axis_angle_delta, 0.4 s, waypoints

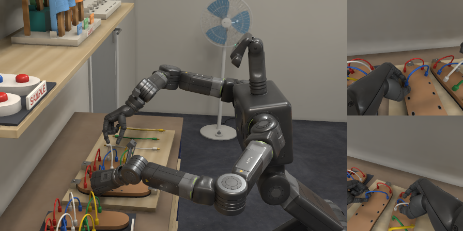R 587 82 151, 7 47 -88, 99 -15 0, 10, tips 15 29 125, 15 64 126, 7 44 74, -10 40 66, -22 39 60. L 610 247 52, 4 -61 -79, -100 2 -7, 0, tips 17 -38 123, 17 -57 125, 7 -45 63, -10 -43 56, -22 -42 51. Base. Camera 469 1746 911, -6 -93 -37, -100 5 3

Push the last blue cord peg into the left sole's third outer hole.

right position: 0.1 0.0 0.0; gripper: 1.0; thumb: 0.0 0.0 0.0; index: 0.0 0.0 0.0; middle: 0.0 0.0 0.0; ring: 0.0 0.0 0.0; little: 0.0 0.0 0.0
left position: 0.1 0.1 -0.4; rotation: 0.66 0.75 0.06 0.8; thumb: 0.0 -0.6 -0.2; index: 0.1 0.8 -0.3; middle: 0.0 0.0 0.0; ring: 0.0 0.0 -0.1; little: 0.0 0.0 0.0
